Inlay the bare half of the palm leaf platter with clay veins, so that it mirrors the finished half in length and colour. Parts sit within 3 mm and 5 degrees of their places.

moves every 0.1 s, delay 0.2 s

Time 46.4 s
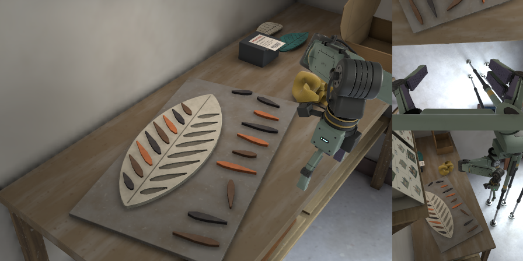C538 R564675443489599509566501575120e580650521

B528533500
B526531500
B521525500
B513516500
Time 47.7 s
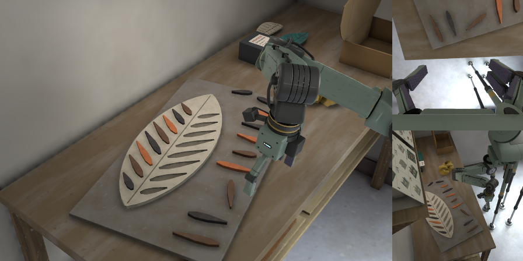C538 R538676440489599509566500575120e554650517

R500504510500498500500e509492514
R500507517500497499483e515489522
R500511528499496498500e523489533
R500515538499494498486e526498541
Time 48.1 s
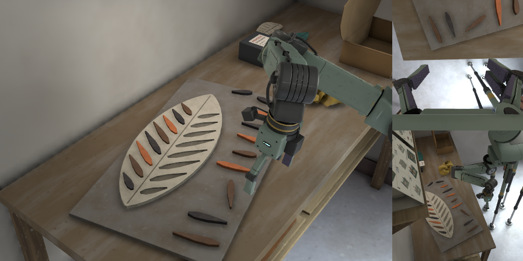C538 R538677443489599509564500577112e556647521

R500520548499492497500e532503547
R500523554499491497485e535510549
R500523557499491497500e540511548
R500524559499490497486e543515545
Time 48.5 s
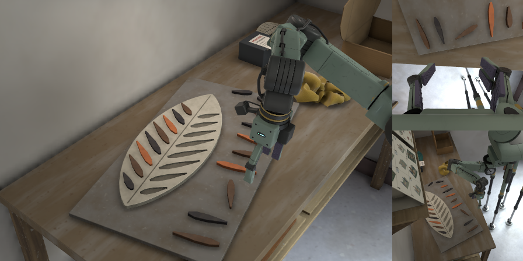C538 R538685461492599507556499583093e567645537

R500525561499490497500e548511540
R501525559499490497486e545515534
R501524558499490497500e546511529
R500523556499491497486e542508522
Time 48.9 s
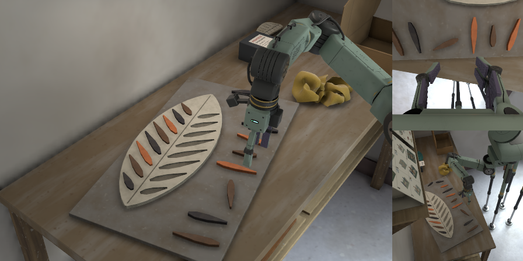C538 R537695486495600504543499590075e585651557

R500518552499492498500e536513518
R500513541499493498486e525516513
R500510531500495498500
R500508521500496499485
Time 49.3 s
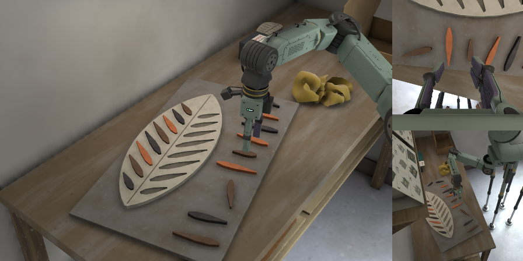C538 R538704509498600500531500595058e604657568

R499506512
R499507505500499500486
R500507502
R500506500
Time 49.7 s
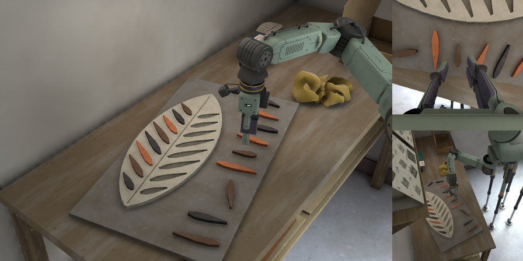C538 R537708518500600500526500597039e609662571

R500504500
hold
hold
hold
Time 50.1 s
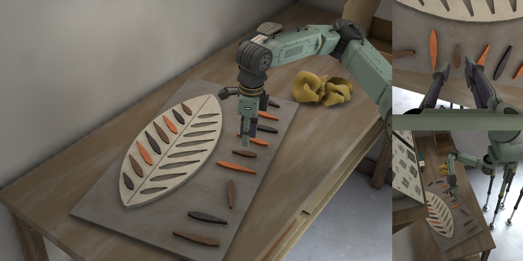C538 R537710518500600500526500597032e609663571

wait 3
R501504499500501500500
R502508499
R503513499
R504516498e503504501
R503517498500501500500
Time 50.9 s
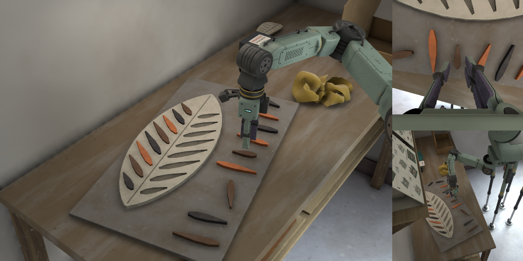C538 R538712518500600500527500596032e609664571

R501516500
R501514500500500500500
R500510500
R500505500
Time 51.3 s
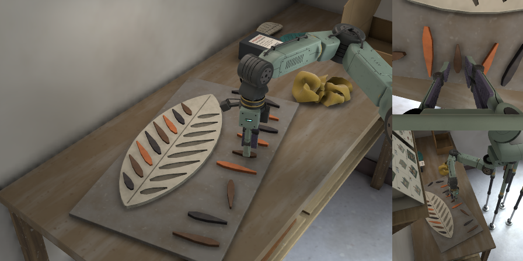C538 R539720517500600500528500596032e610667572

R500503500
hold
hold
R500500500500500500495
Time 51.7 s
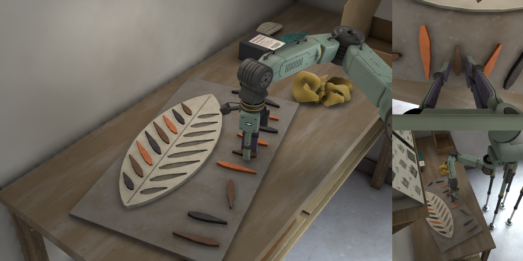C538 R539722517500600500527500596032e610669572

hold
hold
hold
R500500500500500500486
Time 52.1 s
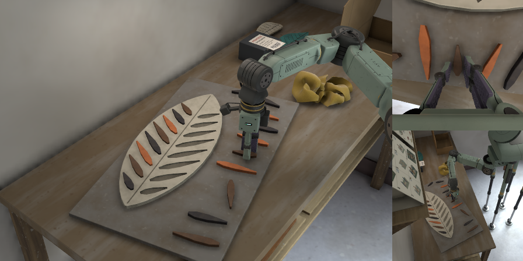C538 R539722517500600500527500596027e610669572

hold
hold
hold
hold
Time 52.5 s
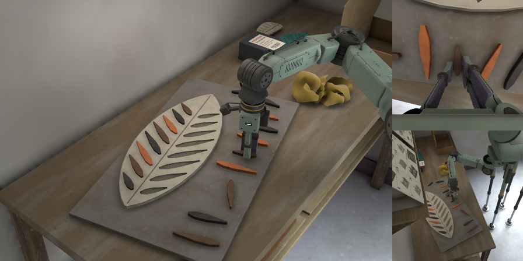C538 R539722517500600500527500596019e610669572

hold
R500493500
R500487500
R500486500500501500500
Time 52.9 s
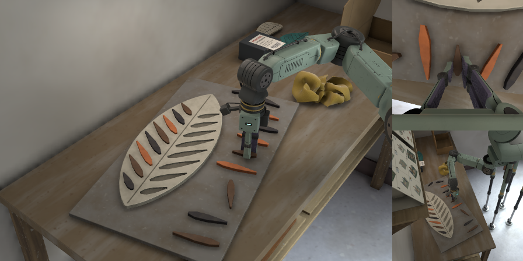C538 R539722517500600500527500596019e610669572

R499490501500503500500
R497493505500508500500
R494494509500514500500e501491499
R491494514500523500500e501491499
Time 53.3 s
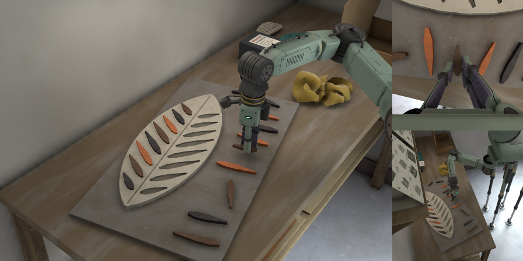C538 R539716518500600500531500595019e610667572

R488495518500531500500e501491499
R485496523500539500500e501491499
R484496526500543500500e500489498
R482495528501546500500
